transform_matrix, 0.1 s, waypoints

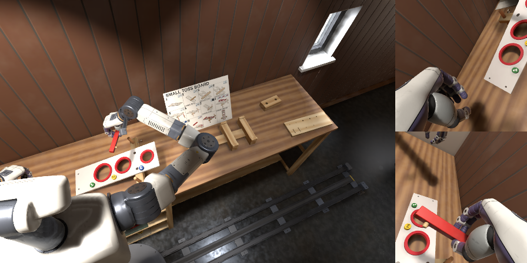R 497 -209 372, 0 0 -100, 50 87 0, 15, tips 15 30 124, 24 60 125, 7 60 125, -10 43 56, -22 41 51. L 449 199 303, 0 0 -100, -82 57 0, 14, tips 15 -33 125, 21 -62 125, 4 -62 125, -12 -62 121, -27 -64 109. Base. Camera -194 -238 1362, 48 -27 -84, -41 -91 6
right matrix: -0.869 0.496 0.002 0.497 0.496 0.869 -0.002 -0.209 -0.003 -0.001 -1.000 0.372; gripper: 0.015; thumb: 0.015 0.030 0.124; index: 0.024 0.060 0.125; middle: 0.007 0.060 0.125; ring: -0.010 0.043 0.056; little: -0.022 0.041 0.051
left matrix: -0.568 -0.823 0.002 0.449 -0.823 0.568 0.000 0.199 -0.001 -0.002 -1.000 0.303; gripper: 0.014; thumb: 0.015 -0.033 0.125; index: 0.021 -0.062 0.125; middle: 0.004 -0.062 0.125; ring: -0.012 -0.062 0.121; little: -0.027 -0.064 0.109
base: 0.000 0.000 0.000

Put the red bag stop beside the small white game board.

right matrix: -0.868 0.496 0.001 0.497 0.496 0.868 -0.001 -0.209 -0.001 0.000 -1.000 0.370; gripper: 0.001; thumb: 0.017 0.046 0.119; index: 0.023 0.054 0.122; middle: 0.006 0.050 0.121; ring: -0.010 0.043 0.055; little: -0.021 0.041 0.051
left matrix: -0.568 -0.823 0.002 0.449 -0.823 0.568 0.000 0.199 -0.001 -0.002 -1.000 0.300; middle: 0.003 -0.062 0.126
